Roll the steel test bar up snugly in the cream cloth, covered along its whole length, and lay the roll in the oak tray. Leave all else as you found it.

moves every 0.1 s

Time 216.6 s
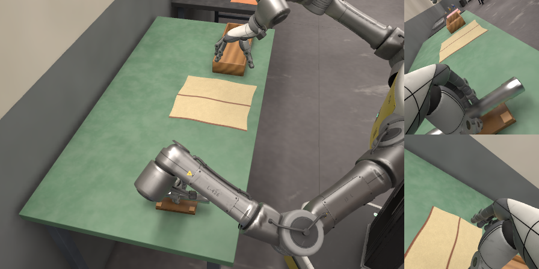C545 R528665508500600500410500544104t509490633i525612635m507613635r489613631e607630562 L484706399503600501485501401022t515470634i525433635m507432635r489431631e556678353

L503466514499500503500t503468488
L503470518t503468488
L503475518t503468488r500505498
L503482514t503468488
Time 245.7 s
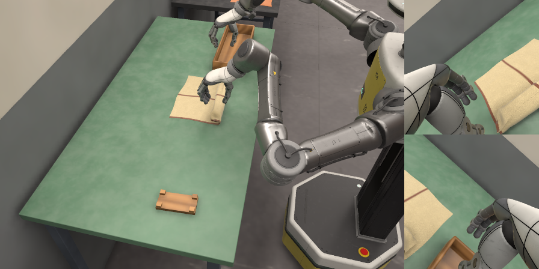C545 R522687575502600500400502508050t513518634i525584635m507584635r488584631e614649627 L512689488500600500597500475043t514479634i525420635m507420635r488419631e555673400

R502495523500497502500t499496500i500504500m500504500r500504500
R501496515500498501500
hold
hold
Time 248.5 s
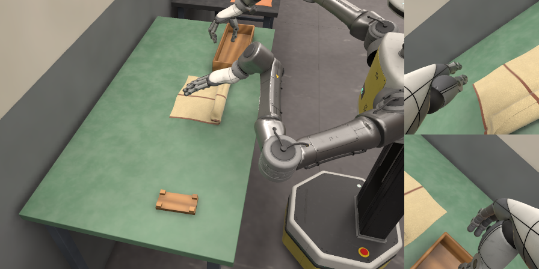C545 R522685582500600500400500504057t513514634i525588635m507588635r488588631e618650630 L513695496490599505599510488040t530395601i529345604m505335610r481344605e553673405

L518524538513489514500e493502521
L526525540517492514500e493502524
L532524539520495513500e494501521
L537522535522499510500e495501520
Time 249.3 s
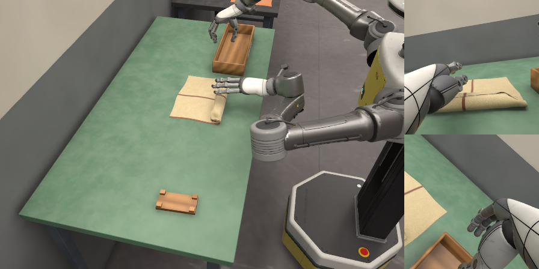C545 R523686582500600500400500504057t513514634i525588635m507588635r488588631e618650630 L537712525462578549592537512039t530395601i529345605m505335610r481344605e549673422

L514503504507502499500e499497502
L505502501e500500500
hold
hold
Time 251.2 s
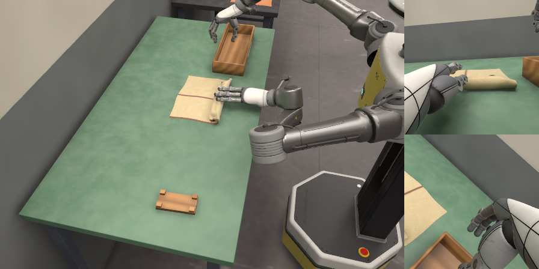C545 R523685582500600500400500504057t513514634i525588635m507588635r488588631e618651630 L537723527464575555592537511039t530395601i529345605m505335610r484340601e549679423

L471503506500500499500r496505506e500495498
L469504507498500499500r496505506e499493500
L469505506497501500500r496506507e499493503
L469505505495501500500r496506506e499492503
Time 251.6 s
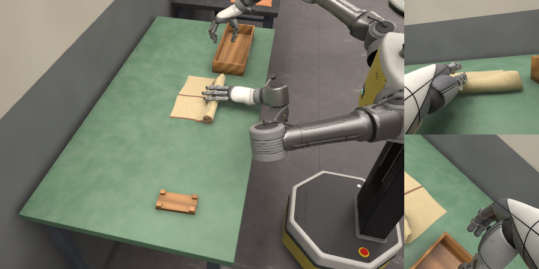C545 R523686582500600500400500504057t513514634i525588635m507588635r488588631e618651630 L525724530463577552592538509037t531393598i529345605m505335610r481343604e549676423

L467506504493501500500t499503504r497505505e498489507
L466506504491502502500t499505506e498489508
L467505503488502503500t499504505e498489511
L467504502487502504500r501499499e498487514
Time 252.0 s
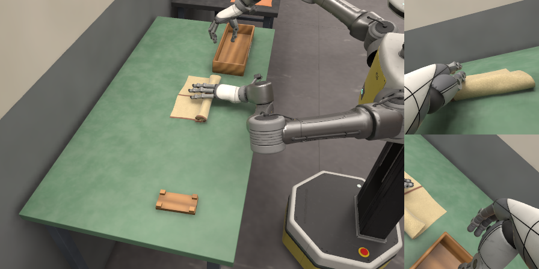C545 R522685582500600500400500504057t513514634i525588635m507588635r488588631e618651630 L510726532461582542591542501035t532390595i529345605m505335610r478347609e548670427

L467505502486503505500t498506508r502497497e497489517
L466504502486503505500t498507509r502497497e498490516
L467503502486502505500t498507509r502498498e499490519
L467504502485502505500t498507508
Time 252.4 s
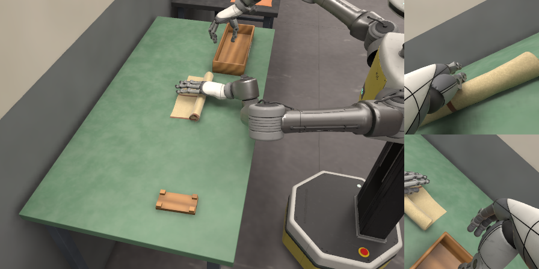C545 R523686582500600500400500504057t513514634i525588635m507588635r488588631e618651630 L496727532457586526587547489036t531392597i529345605m505335610r480344606e547664433

L468505502485502505500t498508509
L474507501489502504500t497510511
L482507501494501503500
L491504500497500502500e500500508
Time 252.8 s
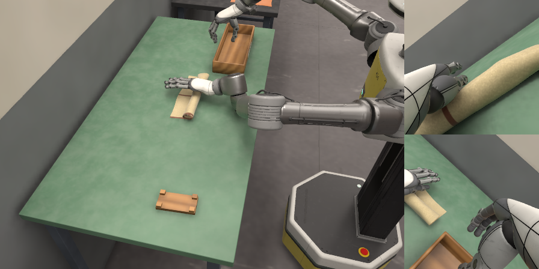C545 R523685582500600500400500504057t513514634i525588635m507588635r488588631e618651630 L485726533453587513585548479041t530397602i529345605m505335610r481344606e547662439

L499499499500500501500
L510493499507499500500
L518488499513498498500t499503502
L523489499517497496500t500500499
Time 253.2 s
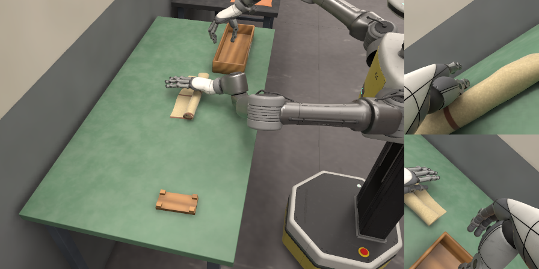C545 R522686582500600500400500504057t513514634i525588635m507588635r488588631e618651630 L488724533455587520586548484046t529402608i529345605m505335610r481344606e547661436

L523492500518497494500t501496495e500513483
L523498501518497493500t501494495e500514486
L520500501516497494500t501495495
L513501500510498496500
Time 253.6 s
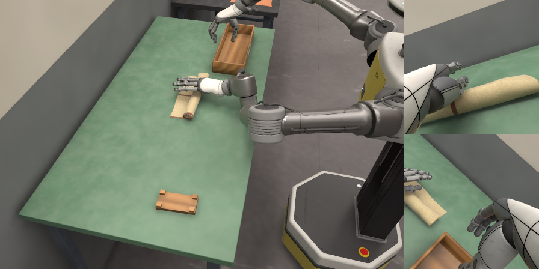C545 R523685582500600500400500504057t513514634i525588635m507588635r488588631e618651630 L497722535461583539590543499041t530397602i529345605m505335610r481344606e547666430

hold
hold
hold
L513499498506499498500
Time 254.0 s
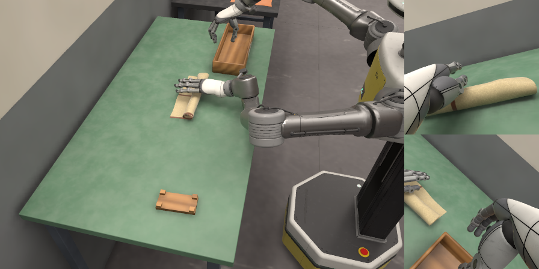C545 R522686582500600500400500504057t513514634i525588635m507588635r488588631e618651630 L498722535462583542591541501040t530396601i529345605m505335610r481344606e547667429

L522501497511498496500
L518507496508498497500e501514494
L506511499
L494510501499501500500
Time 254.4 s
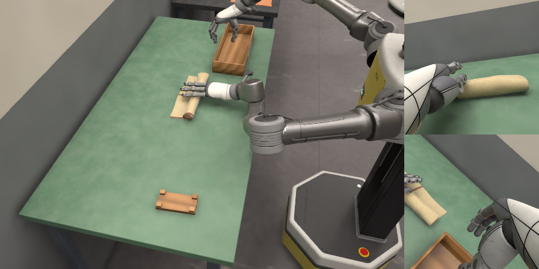C545 R523685582500600500400500504057t513514634i525588635m507588635r488588631e618651630 L504724534463579549592538508037t531393597i529345605m505335610r481344605e548672426

L485507502496501501500t499503505
L476506502491502502500t498505507e498494514
L471505502488503504500t498507509e498488517
L468505502486503505500t498508510
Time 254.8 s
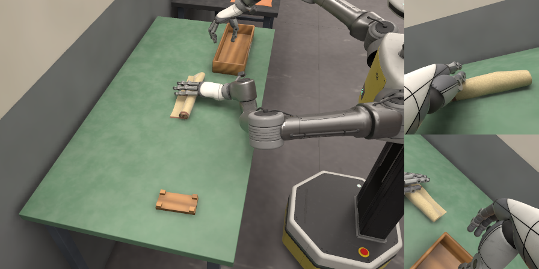C545 R523685582500600500400500504057t513514634i525588635m507588635r488588631e618651630 L495726535461582541591543500035t532391595i529345605m505335610r481344605e547669430

L468506502486502505500t498509511
L467506502486502505500
L467506502485502505500t498509510e499494525
L467507502485502504500e499495526
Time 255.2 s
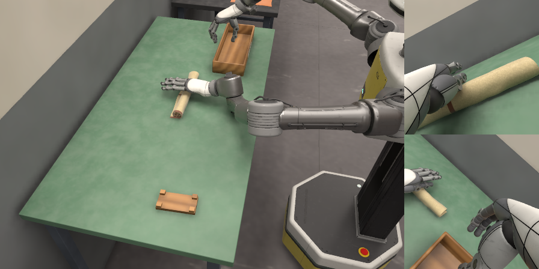C545 R523685582500600500400500504057t513514634i525588635m507588635r488588631e618651630 L481726536455586525587548488037t531393598i529345605m505335610r481344605e547665439

L468507503486502504500t498509510e501500527
L468510504489502503500t497510511e501508526
L467513505494501502500e502512526
L468514506497500502500
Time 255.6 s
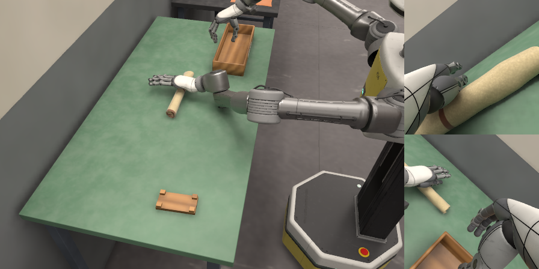C545 R523686582500600500400500504057t513514634i525588635m507588635r488588631e618651630 L467726537454588513585548479040t530396602i529345605m505335610r481344605e548664449

L471513506
L478512505
L485510503t499504504
L492505501t500502502
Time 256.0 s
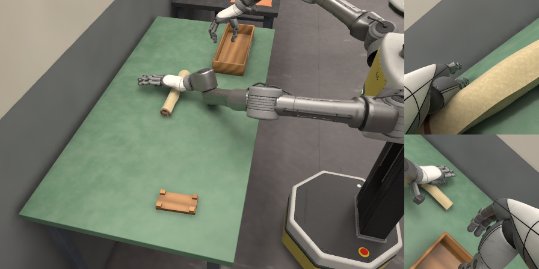C545 R523685582500600500400500504057t513514634i525588635m507588635r488588631e618651630 L458727539455588512586547478044t529400606i529345605m505335610r481344605e549668456

L497499500t500500501
L501491499t500499499
L504484498t501497497
L504485498t501496496e499492500
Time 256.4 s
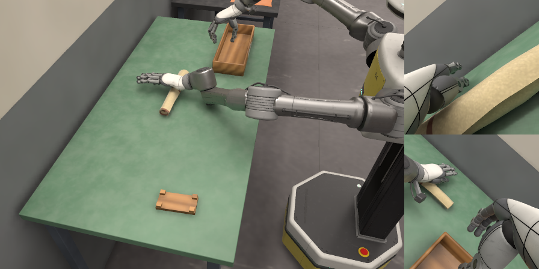C545 R522686582500600500400500504057t513514634i525588635m507588635r488588631e618651630 L457725539453587512585549478044t529400606i529345605m505335610r481344605e548667455

Lt501496496
Lt501497497
hold
hold
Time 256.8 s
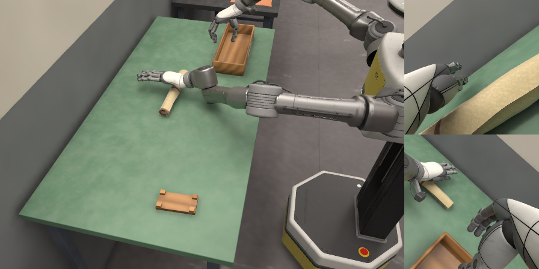C545 R522686582500600500400500504057t513514634i525588635m507588635r488588631e618651630 L457723540452587512584550478040t530396602i529345605m505335610r481344605e548665455

hold
L502498498
hold
L501499498
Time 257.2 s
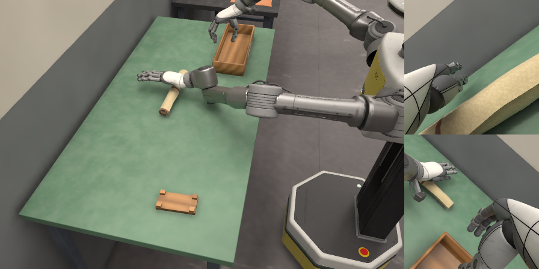C545 R523685582500600500400500504057t513514634i525588635m507588635r488588631e618651630 L457723539452587512584550478040t530395601i529345605m505335610r481344605e548665455

hold
hold
hold
R492500495500501500500t500499500i500501500m500501500r500501500 L504490490499502495500
R483502490499502501500 L506481481499503489500
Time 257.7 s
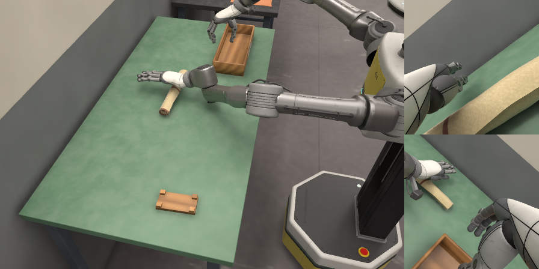C545 R520686581500600499400500505058t513514634i525588635m507588635r488589631e617651629 L458721537456589512586545477040t530396601i529345605m505335610r481344605e548663453

R474503484498503501500t500497500i500502500m500502500r500502500 L507473474499503485500
R467504482498504501500t500498500i500501500m500501500 L509472472498504483500
R463505481498504501500t499497500i500503500m500503500r500503500 L510470471498504483500e506454487
R461506480498505501500t500499500i500502500m500501500r500501500 L510471472498504483500
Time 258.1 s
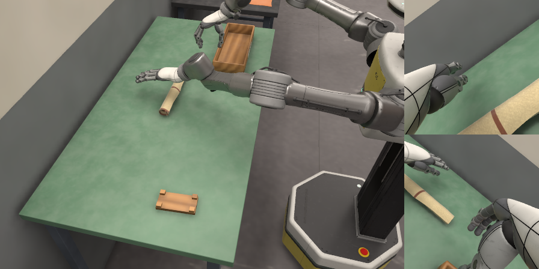C545 R506688574500600496401500511063t512511634i525591635m507591635r488591631e606653620 L462710526479597512593524471040t530396601i529345605m505335610r481344605e549645444

R461505480498505502500t499497500i500504500m500504500r500504500 L509472474498504484500
R460506480498505502500t500498500i500501500m500501500r500501500 L508475476498504485500
R460506480498505502500t499496500i500504500m500504500r500504500 L507479481498503488500
R462507479498505502500t500498500i500501500m500502500r501501500 L506485486498502491500
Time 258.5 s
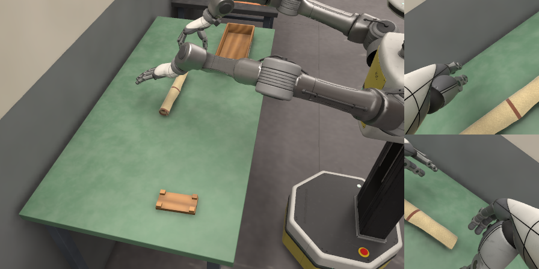C545 R488691565499600492402500518070t512508634i525594635m507594635r488595631e593654605 L466701517498599511594505466040t530396601i529345605m505335610r481344605e552634440

R466510477498505502500t499497500i500503500m500503500r501503500 L504491492498501495500
R472512475499504503500r500502500 L503496497
R480513475i500502500m500502500r500502500
R487513477500501502500
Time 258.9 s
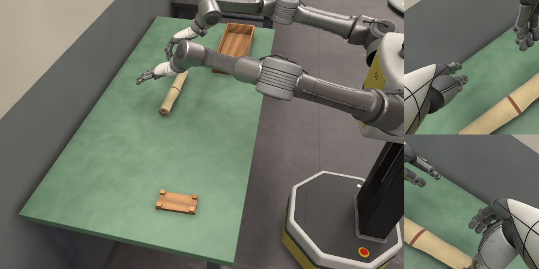C545 R477696555497599490402499522074t511506634i525596635m507596635r489597631e584656590 L466700516502599510594502465040t530396601i529345605m505335610r481344605e553633439

R493512480 L502499499500500500500
R496510484
R499505491
R501501497
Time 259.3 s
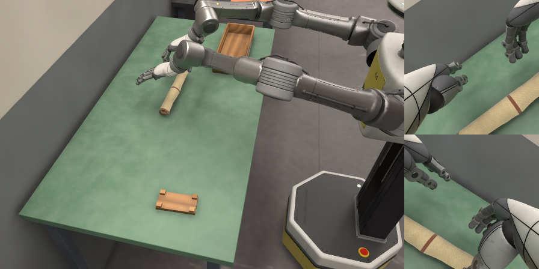C545 R475700549496599490403498522075t511506634i525596635m507597635r489597631e582658585 L466700515502599510594502465040t530396601i529345605m505335610r481344605e553633439

hold
hold
hold
L501499500
Lt499502502i500502502
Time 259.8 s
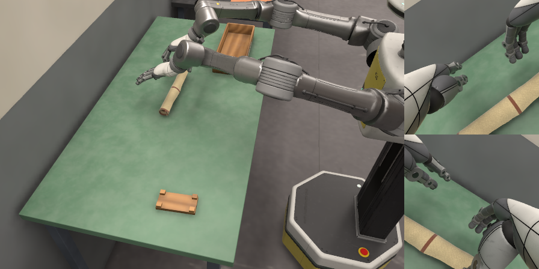C545 R475700549496599490403498522075t511506634i525596635m507597635r489597631e582658585 L466700515502599510594502465040t530396601i529345605m505335610r481344605e553633439

Lt495522519i499511511m500507507r500502502
Lt487558534i498525521m501521517r503512512
Lt482592529i497532523m501536521r505523518
Lt484589511i497530517m501540516r506529519
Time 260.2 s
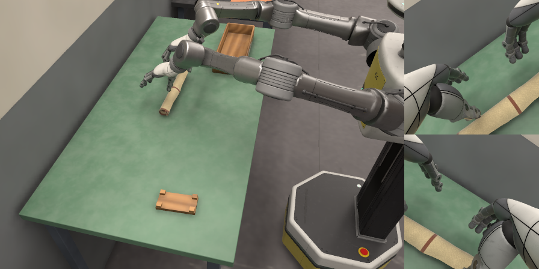C545 R475700549496599490403498522075t511506634i525596635m507597635r489597631e582658585 L466700515502599510594502465083t515470638i526375629m506366631r485362621e553633439

Lt491557498m501526508r504528513
Lt496526496i499508504m501515503r502519507
hold
Lm500503500
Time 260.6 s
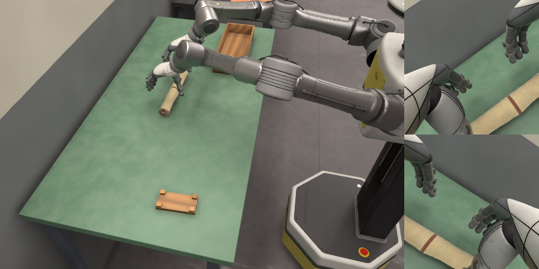C545 R475700549496599490403498522075t511506634i525596635m507597635r489597631e582658585 L466700515502599510594502465104t509509633i525387635m507387636r488386631e553633439

R502500500 L502501500t500498501i500503501m500504500r500504500
R502503500 L502503500
R501505500 L502505500t501495501i500505501r500503500
R501505500 L501505500t500498501i500502501m500499500r500503500
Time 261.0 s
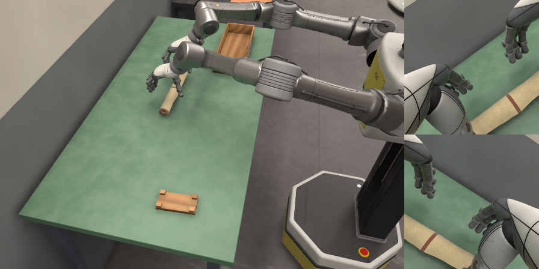C545 R475702549496599490403498522075t511506634i525596635m507597635r489597631e582658585 L466702516502599510594502465098t509505634i524392636m507390636r488390631e552634439

R502505500 L501505500t500491502i500504501m500502500r500505500
R502505500 L502505500t500500499i500500499m500501500r500502500
R501505500 L502505500t500499499i500502499m500504500r500503500
R501505500 L502505499t500501499i500502499m500504500r500505500
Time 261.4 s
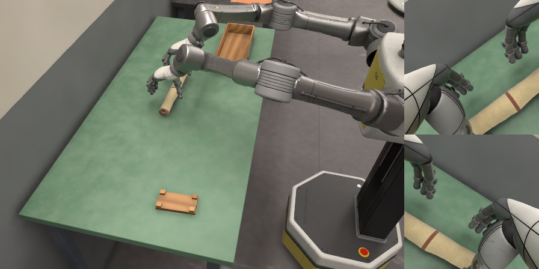C545 R475704549496599490403498522075t511506634i525596635m507597635r489597631e582660585 L466704516502599510594502465093t510503634i524394635m507393636r488395631e552635439

R502505500 L501506499t501497500i500504500m500507500r500506500
R502506500 L501507500t501496500i500505500m500504500r500506500
R502506500t500499500r500498500 L502507500t501493500i500505500m500505500r500506500
R501508500t500504500i500497500m500498500 L502508500t501497500i500505500m500505500r500505500
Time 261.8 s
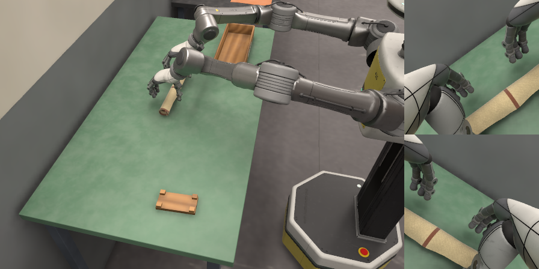C545 R475707550496599490403498522075t511506634i525596635m507597635r489597631e582661585 L466707516502599510594502465082t511498634i524400635m507399636r489402631e551637439

R501509500t500500499i500499500r500499500 L502509500t501496500i500505500r500506500e498507507
R502511500t500503500i500496500m500495500r500497500 L502511500t501496500i501505500m500505500
R502512500t501504500i500495500m500495500r500495500 L502511500t501493500i501505500m500505500r500505500
R502513500t501505500i500495500m500495500r500495500 L502513499500499500500t501496500i500505500m500505500
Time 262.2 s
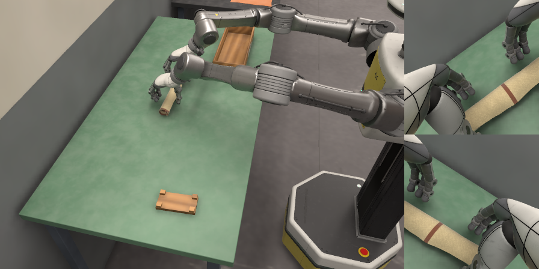C545 R475712549496599490403498522065t512510634i525591635m507591635r489592631e582664585 L466712516502599510594502465068t512491634i525407635m507406636r489409631e551638440

R502512500t501504500i500495500m500495500r500495500 L501513499t501496500i500505500m500505500r500505500
R502511500t501504500i500496500m500496500r500496500 L501512500t501496500i500505500m500505500
R501508500t500507500i500496500m500498500 L502508500t501496500i500504500m500505500
Rt501516498i499492499m500496499 Lt500499500i500501500m500501500
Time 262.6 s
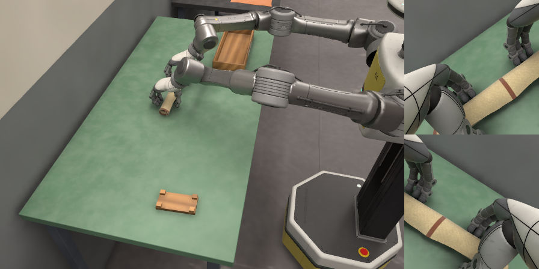C545 R475717550496599490403498522053t513517634i525585635m507587635r489587631e582666585 L466717516502599510594502466058t512487634i525413635m507411635r489413631e550641440

Rt500501500i500499500m500499500 Lt500492500i500505500m500503500
Rt499495500i500502500 Lt501484498i499509499m500506499
Rt500498501i501498501m500498501r500496500 Lt502476496i499514498m500509498r500506500
Rt501506500i500493500m500494500r500493500 Lt503469491i499519496m500514498r500509500
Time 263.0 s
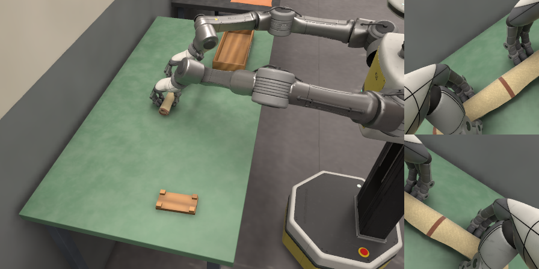C545 R475717549496599490403498522048t513519634i525582636m507584636r489585631e582667585 L466717515502599510594502466032t516469632i524424634m507419634r489417631e550641440

R502499500t502511500i500490500m500491500r500491500 Lt502473491i499517496m500513498r500510500
Rt502511500i500489500m500489500r500490500 Lt502476492i499518496m500510499r500508500
Rt501509500i500489500m500489500r500489500 Lt502476492i498520496m499509499r500506500
Rt501509500i500489500m500489500r500489500 Lt502475491i498521495m499510498r500504500
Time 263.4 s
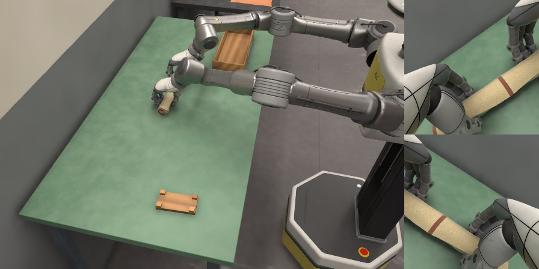C545 R475717550496599490403498522028t515528635i525572637m507571636r489571632e582666585 L466717515502599510594502466027t516468632i524424635m506425634r489426631e550641440

Rt500503500i500496499m500499500 Lt502473490i498522494m500510498r500505500
Rt502516496i498488496m499495498r500493500 Lt503471489i499522493m500511497r500505500
Rt504531489i497480493m499491496r500493499 Lt503470489i499522494r500505500
Rt505540484i497476491m499488495r500492497 Lt503469489i498522494m500511497r500507498
